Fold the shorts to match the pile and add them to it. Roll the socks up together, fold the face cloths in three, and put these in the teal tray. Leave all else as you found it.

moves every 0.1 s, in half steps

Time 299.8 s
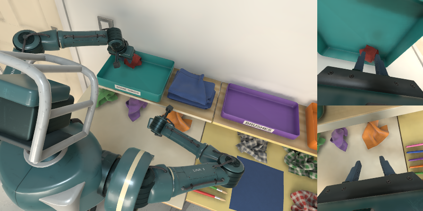C553 R520734392513586549597500474052e569673317 L473689458514590542405500532028e395631409

R501562508502488499500 L506492441509500497500e482480496
R501572510504486499500 L507490430509500497500e483474493
R500580513504484499497 L507490424509500497500e489472491
R504578524502486499500 L507492420511500496500
R509574535498490501500 L505498420514500498500
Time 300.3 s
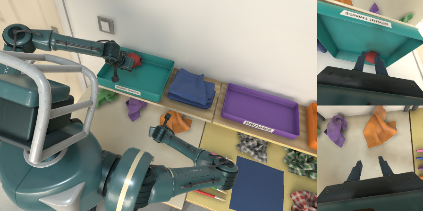C553 R521753396508585552599500486049e566680318 L475686439518585550405500532028e392624407

R512566549498492501500 L506506422514500498500
R514560554496492501500 L507514424513500496500
R516558556496492499500 L505532433513500496500
R516556556496492499497 L505548446511500496500
R513554553496494501500 L503560472
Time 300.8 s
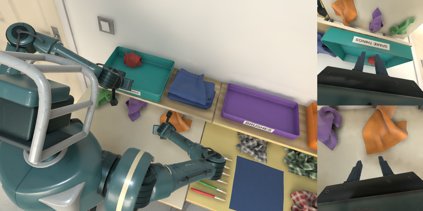C553 R525771410503587549600500494046e559686328 L476692421521577560405500533028e397623406

R511548547496496501500e469510546 L502562493
R510538537497496499500 L501554504e516524505
R509526528497496499500 L501542504500500500500
R505514515 L501522502
L500508500
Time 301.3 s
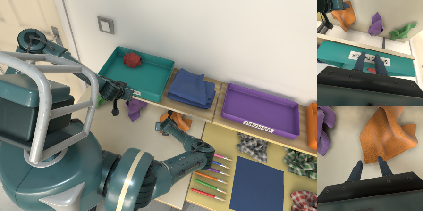C553 R527780419502588547600500497046e552689337 L477704420521577561405500533028e401629408

R499500498
hold
hold
L501500504
L503500509
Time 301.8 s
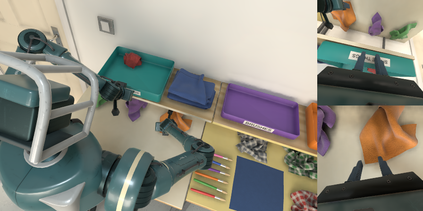C553 R527780419502588547600500497046e552689337 L477705420521577561405500533028e401629408

L505500515
L507500521
L506500523
L506500523
L508500523
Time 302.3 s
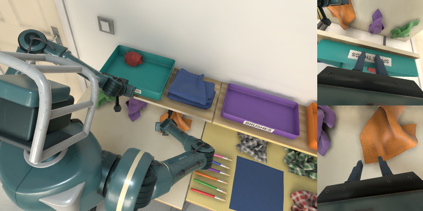C553 R527780419502588547600500497046e552689337 L478705425521577561405500532028e400630408

L509498520
L506498517
L504498518
hold
hold
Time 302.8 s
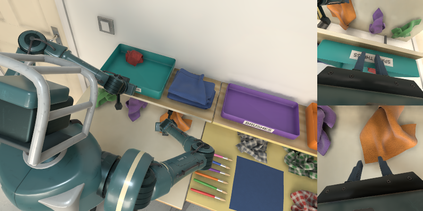C553 R527779418502588547600500497046e552689337 L479705427521578560406500534028e401631408

hold
hold
hold
R501504504
R501506504
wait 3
L497494503502494499500
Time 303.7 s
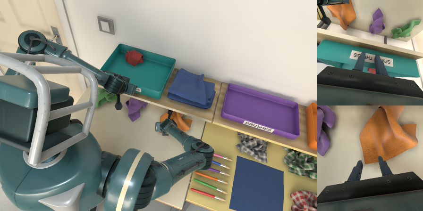C553 R527780419502588547600500497046e552689337 L479705427521578559406500534028e401631408

R501504504 L489490487502490499504
R501504504498500501500 L481488460500486500500
L474486439498484501506
R501502502498500501500 L471484438493480498500
R501506502 L470490449487478494500
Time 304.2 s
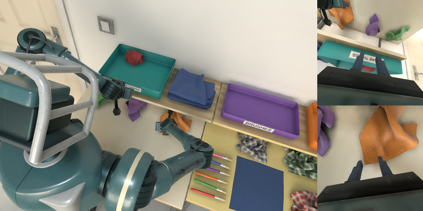C553 R528781419501589546600500497046e552689338 L474701417514579560402501521034e401628407

R499506504497500499500 L473496469482476489500
R501504502496500499500 L477502487479476486504e468504506
R501504502 L481504494478478484500
R501504502498502501500 L484504495477478482500
R501506502498502501500 L482502496477478482500
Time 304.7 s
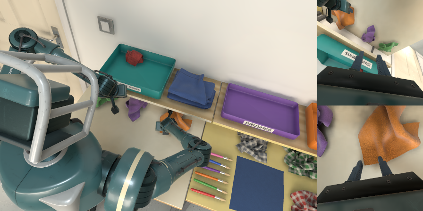C553 R528782420501590544600500497046e550689340 L468701412513587547401516498038e393630409

R501504504498500501500 L482502496477478482503
R501504502497500499500 L482502496478478484500
R501504502497500499500 L484502495478478484500
R501504502496500501500 L484502495477478482500
R501504502 L482502496477478482503
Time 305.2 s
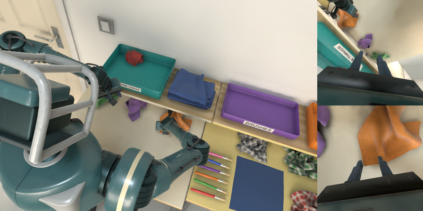C553 R528783420501591541600500496046e549689341 L463702411519593532408528474041e381634410

R499504503498500501500 L482502496478478484500
R501506502497500499500 L484502495478478484500
R501504502497502499500 L484502497478478484500
R501504502497502499500 L484502497477478482504
R501504502498500501500 L484500495477478482500
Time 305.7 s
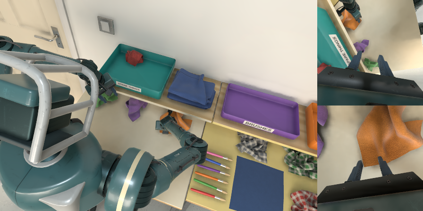C553 R528784421502592539600500496046e547690343 L459702410528594517420533449048e369640409

R500506500496500501500 L484500495478478484500
R500506500 L484500497478478484500e458510487
R501504502497500499500 L484500497477476482503
R501504502497500499500 L484498497477476482500
R501504502 L484498497480478483500
